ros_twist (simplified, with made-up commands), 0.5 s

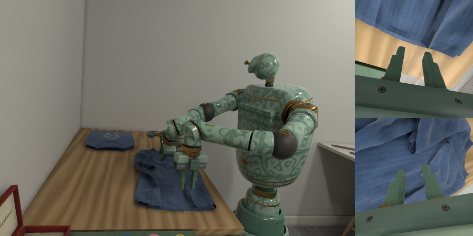R 575 -37 903, 4 -61 -79, 0 -79 61, 28. L 559 256 896, 0 0 -100, -100 1 0, 30. Base. Camera 936 1103 1319, -34 -92 -19, -94 32 11

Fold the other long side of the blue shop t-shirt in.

right_twist: {linear: {x: 0.000, y: 0.000, z: 0.000}, angular: {x: 0.00, y: 0.00, z: 0.00}}
right_gripper: {position: 0.028}
left_twist: {linear: {x: 0.000, y: 0.000, z: 0.000}, angular: {x: 0.00, y: 0.00, z: 0.00}}
left_gripper: {position: 0.030}
cmd_vel: {linear: {x: 0.083, y: 0.045}, angular: {z: -0.144}}
